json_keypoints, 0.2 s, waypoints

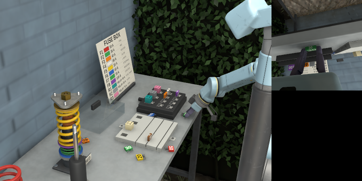R 646 -112 18, 40 42 -82, -72 70 1, 27. Base. Camera -517 670 819, 82 -37 -44, -41 -91 1
{"arm": {"points": [598.1, -161.7, 115.6, 663.0, -128.2, 17.4, 628.9, -95.2, 17.7]}, "base": [0.0, 0.0, 0.000]}

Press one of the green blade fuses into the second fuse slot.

{"arm": {"points": [598.1, -161.7, 117.1, 653.1, -118.7, 19.0, 638.8, -104.7, 19.1]}, "base": [-0.1, 0.1, 0.000]}
